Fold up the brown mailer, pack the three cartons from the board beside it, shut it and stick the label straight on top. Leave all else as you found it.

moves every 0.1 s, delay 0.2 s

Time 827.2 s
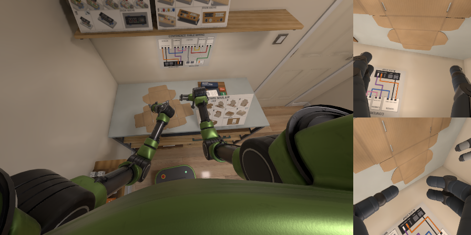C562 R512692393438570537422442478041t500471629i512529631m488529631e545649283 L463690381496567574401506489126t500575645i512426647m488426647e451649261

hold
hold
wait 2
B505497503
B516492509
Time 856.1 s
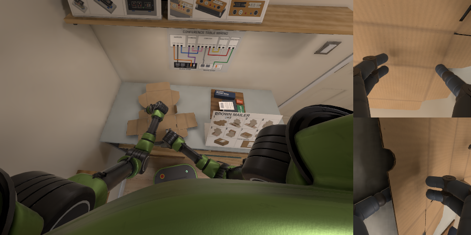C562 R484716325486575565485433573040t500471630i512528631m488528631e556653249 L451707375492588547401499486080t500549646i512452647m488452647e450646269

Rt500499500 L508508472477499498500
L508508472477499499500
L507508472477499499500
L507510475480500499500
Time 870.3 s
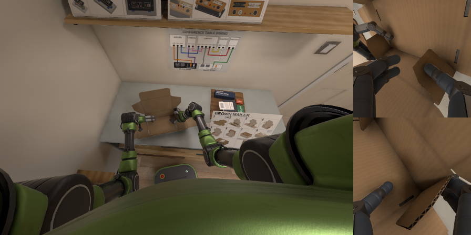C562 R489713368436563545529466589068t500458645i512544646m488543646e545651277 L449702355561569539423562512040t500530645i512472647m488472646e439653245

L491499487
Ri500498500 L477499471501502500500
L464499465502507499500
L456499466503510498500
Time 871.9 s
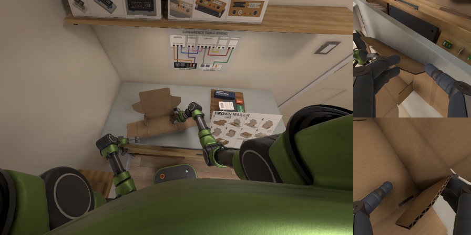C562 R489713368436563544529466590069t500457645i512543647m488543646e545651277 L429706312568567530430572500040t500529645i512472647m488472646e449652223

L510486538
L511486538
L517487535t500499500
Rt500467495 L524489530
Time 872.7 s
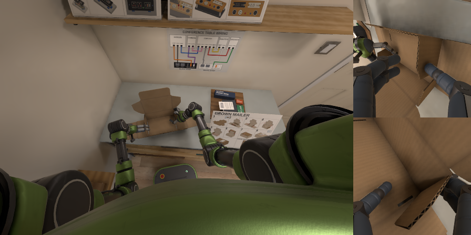C562 R489713368436563544529466590069t500457645i512543647m488543646e545650277 L443698331568567530430571500041t500530646i512472647m488472646e441653232

L537508485
L531510480
L520508484
L507504493
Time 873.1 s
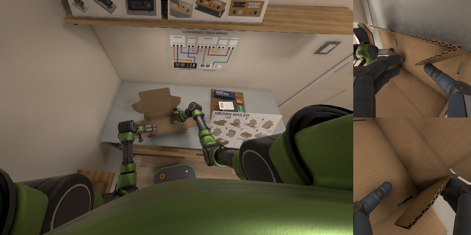C562 R489713368436563544529466590069t500457645i512543647m488543646e545650277 L455700330568567530430571500039t500529646i512472647m488472646e441653229

R499515490501499497500t500469496 L488496508
L471491518
L457490518
L449493512499500500500
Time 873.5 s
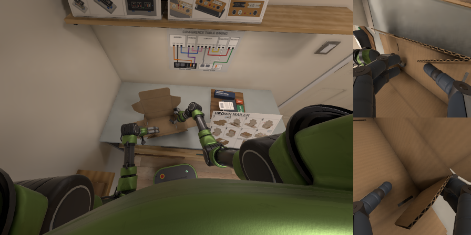C562 R489713368436562544529466590069t500457645i512543647m488543646e545650277 L455700330568567530430572500039t500528646i512472647m488472646e441653228

Ri500499500 L443497505498500499500t500501500
Ri500499500 L439502502496500499500
Rt500470496i500499500 L435505501495500499500
Ri500500501 L434507502493501498500
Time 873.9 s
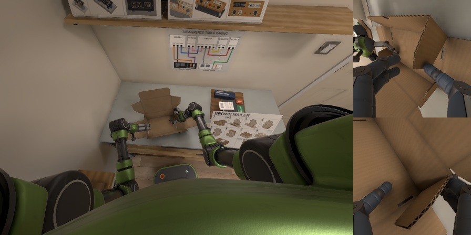C562 R489713368436562544529466590069t500457645i512543647m488543646e545650277 L440698333569566529431572499039t500529646i512472647m488472646e441653234

Ri500500501 L434507502493501498500
Ri500499500 L435508503493501498500
Ri500499499 L440512503494501499500
L447517503495501499500
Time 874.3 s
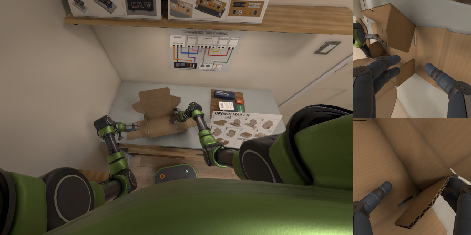C562 R489713368436563544529466590070t500457645i512544647m488543646e545650277 L416701333571566523433574494040t500529646i512472647m488472646e433652248

Ri500499499 L457522504
Rt500471496 L467524504
Rt500471497i500498500 L480518503
hold
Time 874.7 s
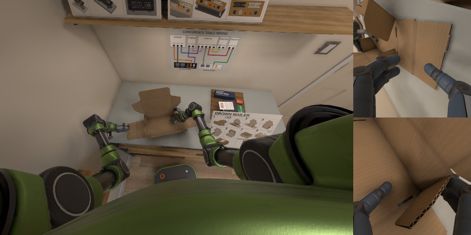C562 R489713367436563544528466590070t500457645i512544646m488543646e545650277 L402706335573566520434575492040t500529646i512472647m488472646e426650256

hold
Rt500471497
hold
hold
Ri500497500
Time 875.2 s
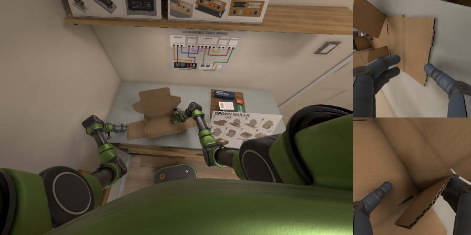C562 R489713367436563544528466590069t500457645i512544646m488543646e545650277 L398710335572567520434574491040t500529646i512472647m488472646e422648259

hold
L499501500
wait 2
Rt500471497
L500500500
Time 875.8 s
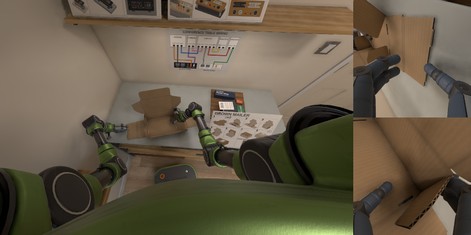C562 R489713367436563544528466590069t500457645i512544646m488543646e545650277 L398710335572567520434574491040t500529646i512472647m488472646e422648259

hold
Rt500477498m500499500
Rt500497501i500497500m500497500 L499504499
R499516490t500508500i500492500m500493500 L498509496
R499515490t500513498i500488499m500489499 L500510496
R500514493t500507499i500490499m500492499 L506507498
Ri500491500m500490500 L512504501
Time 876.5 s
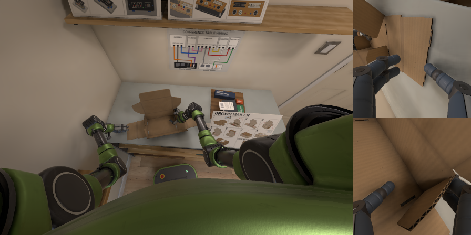C562 R488714366435563543528467590060t500465644i512542646m488542646e545651276 L398712335572566520434574491040t500529646i512472647m488472646e422648259

Rt500498502i500494500m500492500 L515502502
Rt500496502i500495500m500493500 L513501502
Rt500495503i500496501m500494500 L509501501t500503501
Rt500494502m500495499 Lt500503501
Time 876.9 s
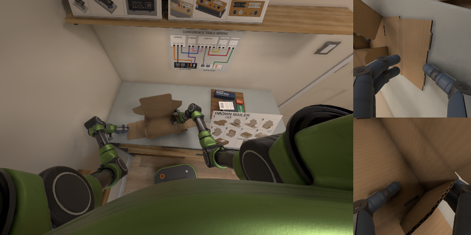C562 R488714366436563544528466590053t500471643i512541646m488542647e545651276 L400713335572567520434574491038t500527645i512472647m488472646e423649258

Rt500493502i500496500
Rt500492502m500495500
hold
Rt500491502i500496500 L506503501
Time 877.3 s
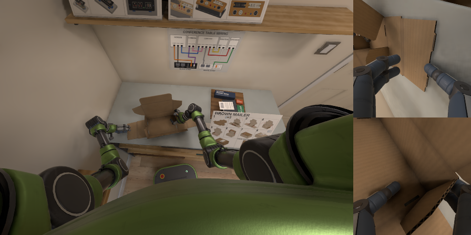C562 R489714366436563544528466590054t500471643i512542646m488543647e545651276 L401712335571567520433573491040t500529645i512472647m488472646e424649258

Rm500495500 L508503501t500501501
L510503502
hold
L510504502
Lt500499501
hold
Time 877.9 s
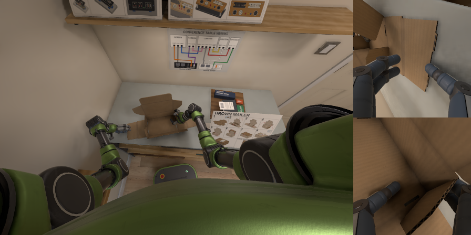C562 R489715366436563544528466590054t500471643i512542646m488543647e546651276 L402712336571568520432573491042t500531645i512472647m488472646e425649258

Lt500498501
hold
L509500502t500497501
L510492502
L512486502t500496501
L513481502t500493500
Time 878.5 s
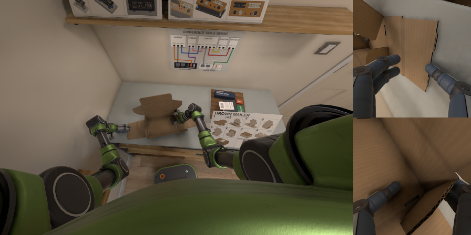C562 R489714366436563544528466590054t500471643i512542646m488543647e546651276 L402712336570568520432573491043t500532646i512472647m488472646e425649258

L515479503t500489499
L517480503t500486498
L520482504t500484498
L523484505t500482497
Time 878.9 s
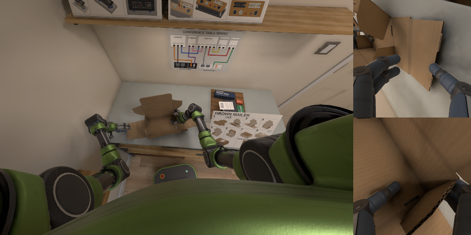C562 R489715366436563544528466590054t500472643i512543646m488543647e546651276 L404705336570568520432573491049t500538647i512472647m488472646e427650256

L527487505t500482497
R499510496 L529490505t500483497
L526495504
L517499502t500501502
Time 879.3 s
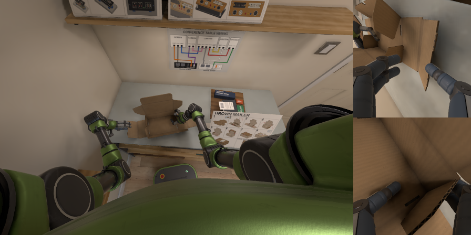C562 R489715366436563544528466590054t500472643i512544646m488544647e546651276 L408699337570569520431572491033t500522643i512472647m488472646e429650256

L500502499t500507504
L482506495t500511504
L469509492t500514504
L462510490t500515504
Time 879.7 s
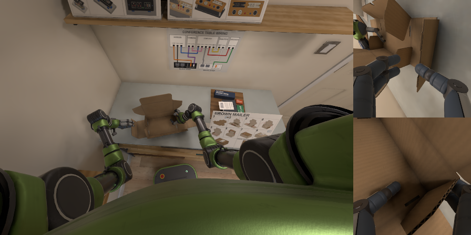C562 R488715365436563544528466590054t500472643i512544646m488544647e545651275 L411697338571567520433574491025t500514642i512472647m488472646e428650255

L468513492t500513503
L478518495t500505500
L488523497t500500499
L494527498
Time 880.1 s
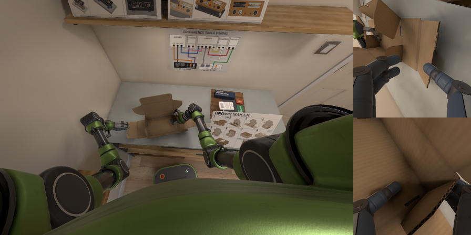C562 R489715365436563544528466590054t500472643i512544646m488544647e545651275 L400701335572566520434575491041t500531647i512472647m488472646e424649257

L496522499
hold
hold
hold
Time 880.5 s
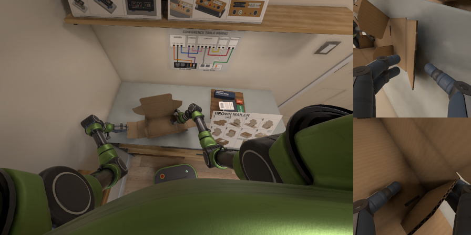C562 R489715365436563544528466590054t500472643i512544646m488544647e545651275 L398709334572566519434575491040t500530646i512472647m488472646e422649258

hold
L501501500t500501500i500499500m500499500
R499510497 L505505501t500508500i500491500m500491500
R499510498 L511508503
L519507504
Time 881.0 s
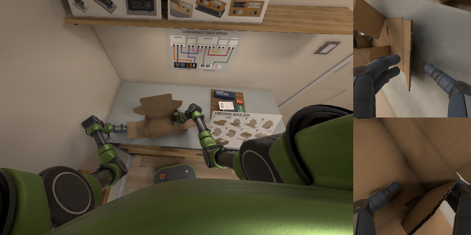C562 R489715365436563544528466590054t500472643i512544646m488544647e545651275 L398709334572567520434574491040t500530646i512472647m488472646e423649258

L525503505t500503500
L530497506
R499510498 L531490506t500504500
L528477506500499501500t500504500
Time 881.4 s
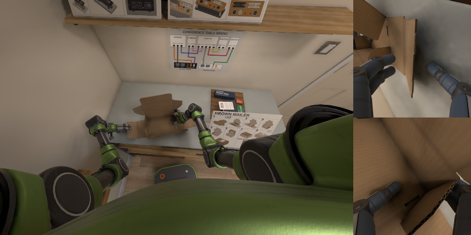C562 R489715366436563544528466590054t500472643i512543646m488543647e545651276 L404711336572567520433574491054t500535645i512464647m488464646e426650257

L524465506500498501500t500501500
L523457506500497502500
L525455506500496502500
L530458507499496502500t500498500
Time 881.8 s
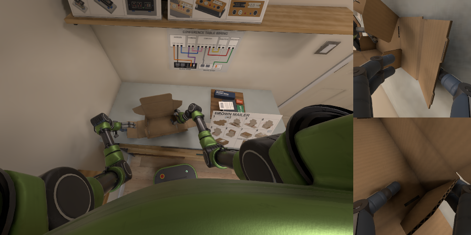C562 R489715366436563543528466590055t500472643i512543646m488543647e545651276 L413703338571568521432573490059t500539645i512464647m488464646e430651254

L534461508499497501500
L539467509499497501500
L542472509499497501500t500497500
L546479510500497501500
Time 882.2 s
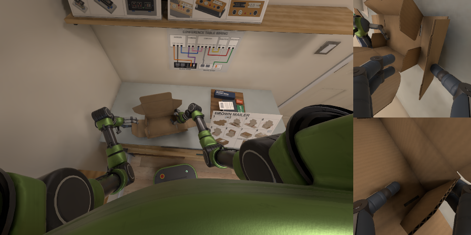C562 R489715366436564543527467590056t500471643i512544646m488543647e545651276 L423689340567570523431571487059t500540646i512464647m488464646e433651253

L548484510500497501500t500497500
L550491511
L548496510
L535500507500499500500
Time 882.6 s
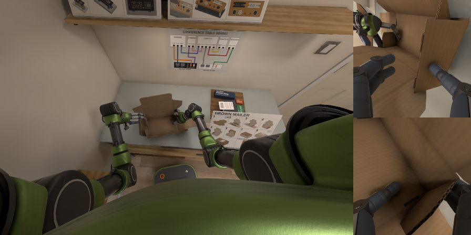C562 R489715366436563543528466590054t500471643i512543646m488543647e545651276 L438682344565572525430569484057t500538646i512464647m488464646e436652252

L519501504
hold
hold
hold
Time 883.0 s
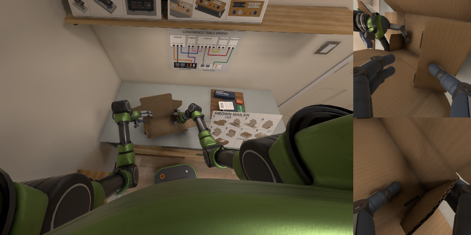C562 R489715366436563543528466590054t500471643i512543646m488543647e545651276 L448682346564572526430569483057t500537646i512464647m488464646e438652252

R499511498
hold
Re499494500 Lt500499500e500494499
Re499489501 Lt500500499e500489498
R499512498e498482503 Lt500501500e500484497
Re498478505 L500502500t500501500e501481496
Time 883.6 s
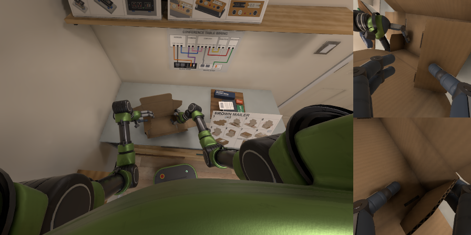C562 R489715366436563543528466590054t500471643i512543646m488543647e545650277 L449683346564572526430569483056t500537645i512464647m488464646e438651252

Re497475507 Le501478496
Re497473509 Le501476496
Re497472511 Le501475496
Re496472511 Le500476497
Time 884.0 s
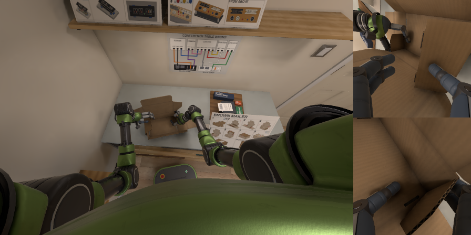C562 R489721366436563543528466590054t500471643i512543646m488543647e544650279 L449688346564572526430569483057t500537645i512464647m488464646e438652251

R499511498e496474511 Lt500502501e500478498
Re496477510 L500500501e500481499
Re497482509 Le500485499
R499510497
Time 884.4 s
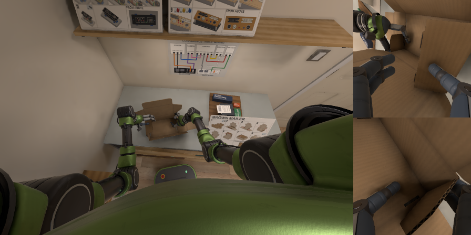C562 R489730366436563543528466590054t500471643i512543646m488543647e543648284 L449697346565572526430569483057t500537645i512464647m488464646e438651250

hold
hold
hold
L483499497500499500500t500504500i500497500m500497500
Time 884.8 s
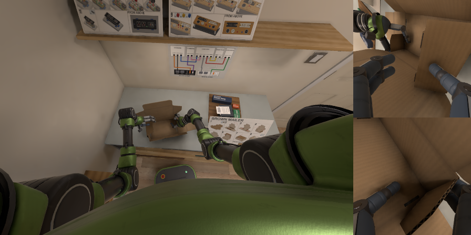C562 R489733366436563543528466590054t500471643i512543646m488543647e543648285 L449700346564572526430569483057t500538646i512464647m488464646e438652250

L467499494499497501500t500506499i500496500m500496500
L454500490499494501500t500508499i500495500m500495500
L452502488498490502500t500507499i500496500m500496500
L453505486498485502500t500507500i500495500m500495500
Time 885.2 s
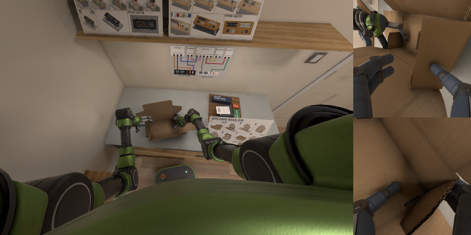C562 R488733366436563543528466590054t500471643i512543646m488543647e543648285 L442700345564572527430569481064t500542645i512461647m488461646e437652249

L455508485497482503500t500506500i500495500m500495500
L455511483496479503500t500503500i500495500m500495500
L454514481494477503500t500500501i500496500m500496500
L452519476491475502500t500499500
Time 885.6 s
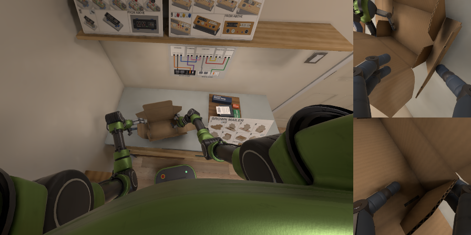C562 R489733366436563543528466590054t500471643i512543646m488543647e543648284 L427702340557574535433566468078t500550645i512455647m488455647e437652246

L450524472487474501500t500499500i500498500m500498500
L447528470485473501500
L448528470484472500500t500501500
L457527473485471500500i500499500m500499500
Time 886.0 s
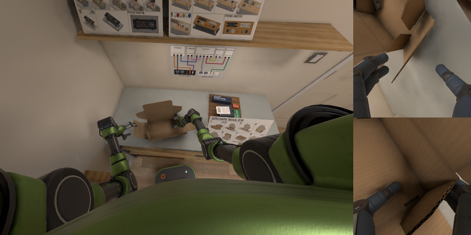C562 R489733366436563543528466590054t500471643i512543646m488543647e543648285 L410708333544580541444561443080t500549645i512452647m488452647e436653244

L470523477486471500500
L492516485488470500500
L512510492490469500500
L525507496492468500500
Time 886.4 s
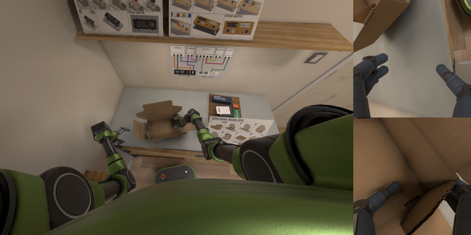C562 R489733366436563543528466590054t500471643i512543646m488543647e544648285 L397717323529587540471548417082t500550645i512452647m488452647e434652245

L530505498493468500500
L531505498493468499500
L531505499493468499500
L531505499493468499500
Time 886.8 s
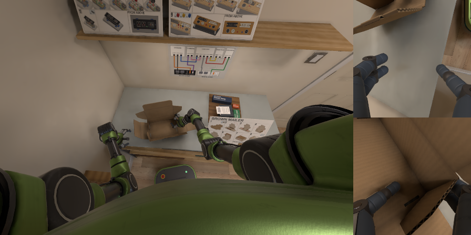C562 R489733366436563543528466590054t500471643i512543646m488543647e543648285 L404719322516590540499541409082t500550645i512452647m488452647e437653242

L531505500493469499500
L532504499495470501500
L533502498499472504500
L536499496505478511500
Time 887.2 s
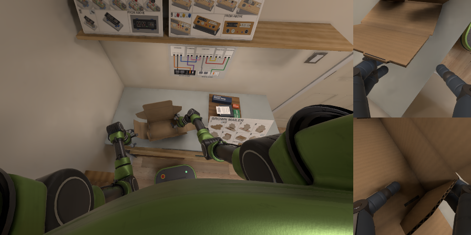C562 R489733366436563543528466590054t500471643i512543646m488543647e543648285 L414721322502593536533534412082t500550645i512452647m488452647e439653239

L538496494510482517500
L540494494513483519500
L541495495513480518500
L542496496512476514500
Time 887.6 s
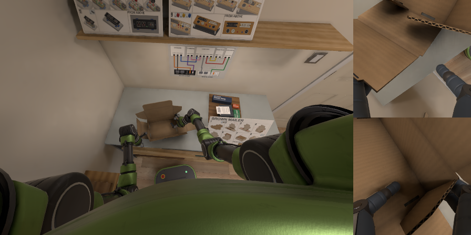C562 R489733366436563543528466590054t500471643i512543646m488543647e543648285 L425720321480590539549544425082t500550645i512451647m488452647e442653230

L540498499511476510500
L529496512506487504500
L516495526501501499500
L507493535498515497500
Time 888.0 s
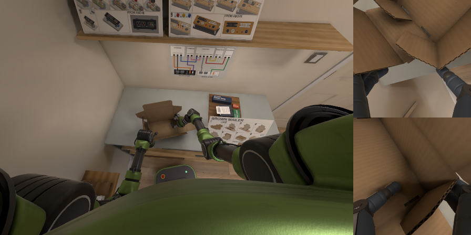C562 R489733366436563544528466590054t500471643i512543646m488543647e543648285 L439719321454578542557562447082t500550645i512451647m488452647e438652223

L503494535497523497500
L502495525498519498500t500499500
hold
L500499506t500498500
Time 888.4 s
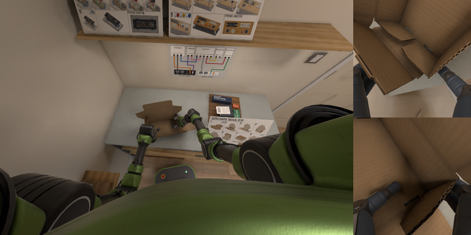C562 R489733366436563543528466590054t500471643i512543646m488543647e543648285 L441716331464580548548559435083t500552645i512451647m488452647e439653231

L500500503500502500500
Lt500497500
hold
Lt500496501
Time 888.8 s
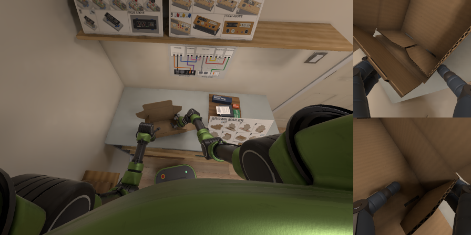C562 R489733366436563543528466590054t500471643i512543646m488543647e543648285 L442716332467581549545559433084t500552645i512451647m488452647e440653232

L501500502500506500500
L503500504500515500500t500496501
L505500505498524499500
L506501507495528498500t500496500
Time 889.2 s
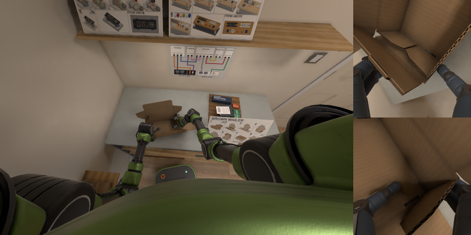C562 R489733366436563543528466590054t500471643i512543646m488543647e543648285 L442716332470581551541559430083t500551646i512451647m488452647e440653232

L507504508491529496500
L507507509486528496500t500495500
L506511510481524496500i500502500
L506516510478520497500
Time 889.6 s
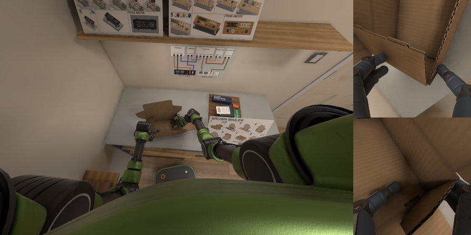C562 R489733366436563543528466590054t500471643i512543646m488543647e543648285 L445717334488586550518552416083t500551646i512449646m488452647e440653236

L504520508480515497500
L501522504485511498500
L498521497490512499500
L494515489494519500500m500505501
